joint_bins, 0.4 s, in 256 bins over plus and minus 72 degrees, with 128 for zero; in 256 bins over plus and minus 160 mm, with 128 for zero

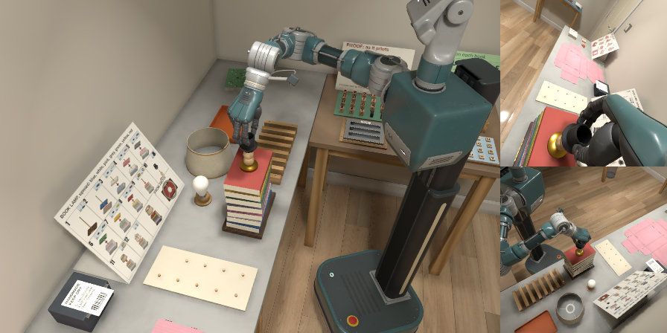R joints 86 58 -67 116 87 -73 17, 495 -118 341, -2 0 -100, 74 67 -1, 30, tips 12 23 124, 24 67 125, 6 69 125, -10 43 56, -22 42 51. Torso joints 718. Base. Camera 690 728 1054, -16 -70 -69, -97 24 -1

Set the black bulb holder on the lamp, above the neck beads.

136 117 120 139 96 95 211 39 128 127 129 128 128 128 128 128 128 128 128 128 128 128 128 129 128 128 128
